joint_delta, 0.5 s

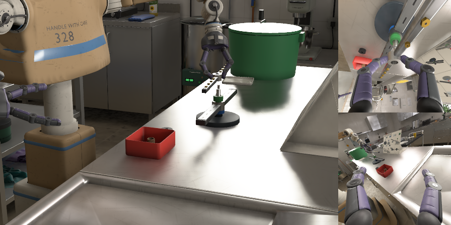R joints -5 69 24 70 -80 55 128, 372 -463 223, 56 82 -14, 75 -57 -34, 126, tips 0 -74 146, 0 74 147. L joints 103 52 -101 98 -59 11 -3, 479 259 159, 28 -39 -88, 81 59 0, 25, tips 0 20 145, 0 -21 146. Torso joints 577. Base. Camera 1249 -1435 585, -47 83 -29, 87 49 0

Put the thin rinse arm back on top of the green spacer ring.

R500500499500500501499500 L485486497476515499484485t500478491i500532485 B500500500
